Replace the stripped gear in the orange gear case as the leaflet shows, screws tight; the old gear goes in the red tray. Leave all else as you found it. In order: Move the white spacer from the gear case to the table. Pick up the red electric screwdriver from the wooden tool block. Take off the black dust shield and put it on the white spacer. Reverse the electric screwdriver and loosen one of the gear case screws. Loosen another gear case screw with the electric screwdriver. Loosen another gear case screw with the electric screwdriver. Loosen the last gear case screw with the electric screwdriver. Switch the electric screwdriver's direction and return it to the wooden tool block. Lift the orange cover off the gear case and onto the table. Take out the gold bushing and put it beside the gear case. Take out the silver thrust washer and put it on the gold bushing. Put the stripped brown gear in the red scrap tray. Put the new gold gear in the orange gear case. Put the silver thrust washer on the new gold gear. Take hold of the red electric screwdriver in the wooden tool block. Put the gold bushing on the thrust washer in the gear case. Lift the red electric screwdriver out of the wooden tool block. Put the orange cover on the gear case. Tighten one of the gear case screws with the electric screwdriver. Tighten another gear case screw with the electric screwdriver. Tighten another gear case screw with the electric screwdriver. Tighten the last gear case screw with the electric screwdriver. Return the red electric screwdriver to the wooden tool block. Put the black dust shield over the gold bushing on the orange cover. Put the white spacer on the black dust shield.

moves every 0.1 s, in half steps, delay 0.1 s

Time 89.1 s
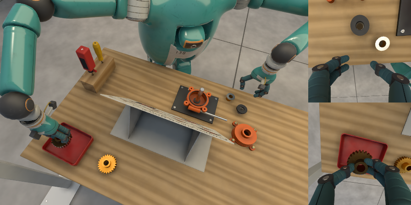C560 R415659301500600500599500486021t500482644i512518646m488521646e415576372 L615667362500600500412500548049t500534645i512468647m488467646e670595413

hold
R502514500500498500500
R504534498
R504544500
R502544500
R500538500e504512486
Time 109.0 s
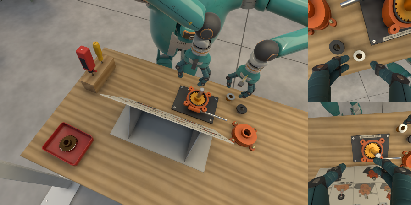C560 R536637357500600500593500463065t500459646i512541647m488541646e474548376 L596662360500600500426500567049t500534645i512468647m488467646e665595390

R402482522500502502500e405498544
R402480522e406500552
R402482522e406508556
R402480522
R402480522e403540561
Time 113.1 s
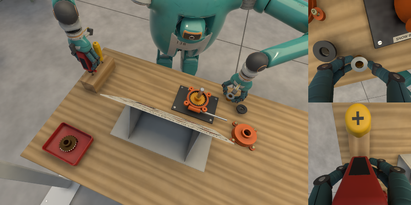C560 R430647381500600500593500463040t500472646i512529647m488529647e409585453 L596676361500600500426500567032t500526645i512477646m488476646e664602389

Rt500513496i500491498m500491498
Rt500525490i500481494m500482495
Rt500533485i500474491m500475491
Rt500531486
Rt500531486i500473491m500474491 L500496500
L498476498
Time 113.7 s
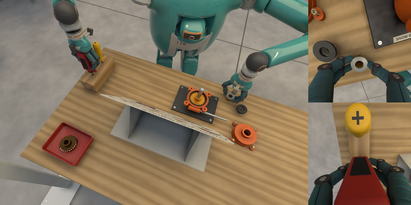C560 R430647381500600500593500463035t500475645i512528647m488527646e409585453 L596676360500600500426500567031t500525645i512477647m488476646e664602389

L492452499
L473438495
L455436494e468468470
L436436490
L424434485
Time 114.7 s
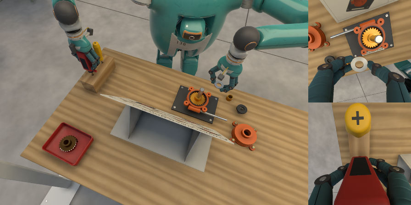C560 R430647381500600500593500463035t500475645i512527647m488527646e409585453 L570647356500600500426500567031t500525645i512477647m488476646e641590373

L430498487
L457520491e460504487
L479532497
L494522499
L500508500
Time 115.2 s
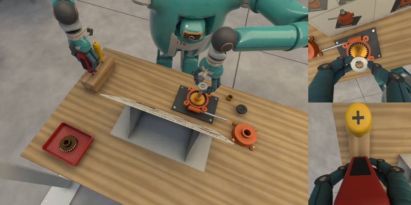C560 R430647381500600500593500463035t500475645i512527647m488527646e409585453 L552647353501600500426501567031t500525645i512477647m488476646e626590367

hold
hold
hold
L502500498
L503504496
L505506495
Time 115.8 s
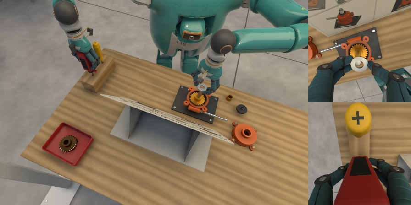C560 R430647381500600500593500463035t500475645i512527647m488527646e409585453 L552648353500600500426500567031t500525645i512477647m488476646e626590367

L504508498
L502510498
L500512500
L500508500
hold
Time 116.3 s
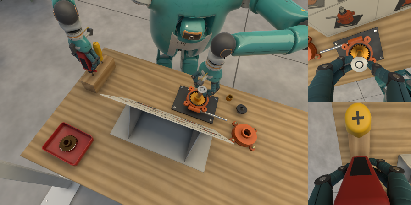C560 R430647381500600500593500463035t500475645i512527647m488527646e409585453 L553651352500600500426500567031t500525645i512477647m488476646e627592367

hold
L500518500
L500536500500500502500
L500544500
L500542500
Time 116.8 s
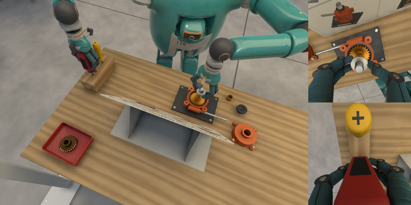C560 R430647381500600500593500463035t500475645i512527647m488527646e409585453 L553656352500600500426500567031t500525645i512478647m488476646e627594367

L500538500
L500532500t500492498i500506499m500506499
L500522500t500497499i500502499m500502499
L500510500t500501500i500499500m500499500
Lt500502500i500498500m500498500
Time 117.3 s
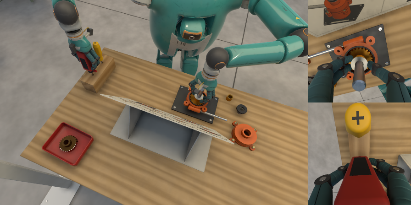C560 R430647381500600500593500463035t500475645i512527647m488527646e409585453 L553664352500600500426500567032t500526645i512477647m488476646e627600367

Lt500503500i500497500m500497500
L500500500t500504500i500496500m500496500
Lt500507500i500492500m500493500
Lt500505500
L500498500
L500478500
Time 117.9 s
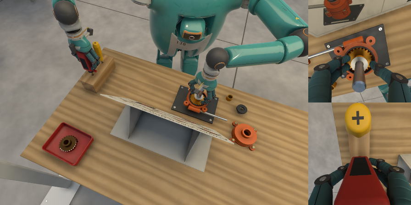C560 R430647381500600500593500463035t500475645i512527647m488527646e409585453 L553664352500600500426500567047t500533645i512469647m488469646e627600367

L500452500
L500434500
L502428502t500497500i500504500m500503500
L510430503t500498500i500503500m500502500
L523438505t500494499i500505499m500505499
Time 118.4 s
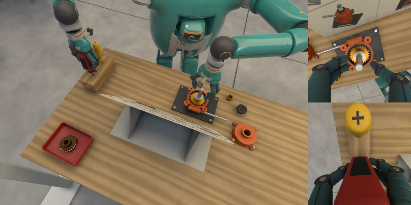C560 R430647381500600500593500463035t500475645i512527647m488527646e409585453 L553651352499600500426500567048t500533645i512468647m488468646e627593367

L552466510t500499500i500501500m500501500
L578500514t500496499i500504499m500503499
L591530517t500500501i500501500m500501501e583508536
L589544517t500497500i500503500m500502500
L583552518t500500501i500499501m500500501
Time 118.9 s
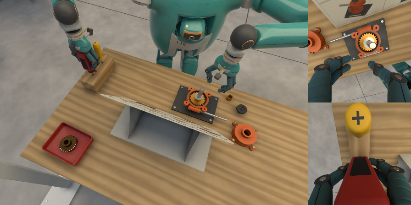C560 R430647381500600500593500463035t500475645i512527647m488527646e409585453 L569646355499600500426500567039t500529645i512473646m488472646e642589373

L579556516500500498500i500499500
L576558515t500501500
L572556515
L560544513
L541530509
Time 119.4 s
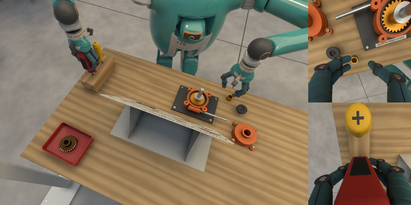C560 R430647381500600500593500463035t500475645i512527647m488527646e409585453 L590661359500600500426500567040t500529645i512472646m488471647e661596386

L521516503
L506506501
hold
hold
Rt500530487i500473490
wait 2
L500518500
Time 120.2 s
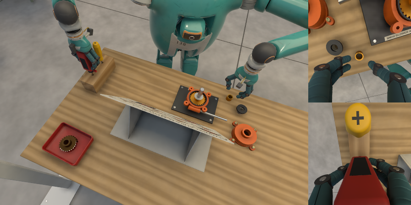C560 R430647381500600500593500463035t500475645i512527647m488527646e409585453 L596665360500600500426500567040t500529645i512472646m488471647e665597390

L498536500502498498500
L498548502
L500548500500500500500t500496500i500504500m500505500e496518497
L502542500t500495500i500505500m500506500
L502532500
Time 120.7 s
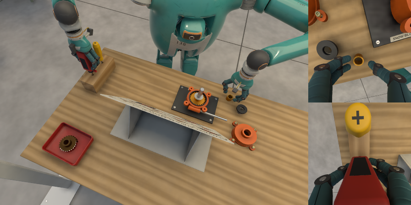C560 R430647381500600500593500463035t500475645i512527647m488527646e409585453 L596673361501600501426500567040t500529645i512472646m488472647e664601388

L500518500t500495500i500505500m500506500
L500506500t500495500i500505500m500506500
Lt500495500m500506500
Lt500495500i500505500m500506500
Lt500495500i500505500m500503500
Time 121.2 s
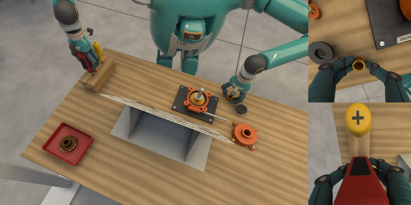C560 R430647381500600500593500463035t500475645i512527647m488527646e409585453 L596679360501600500426500567023t500520645i512480646m488481647e663604388

Lt500501500i500501500m500501499
Lt500496498i500502499m500505498
Lt500492497i500505498m500508497
L498496500t500488496i500508497m500510497
L496474499m500509497
L490450497
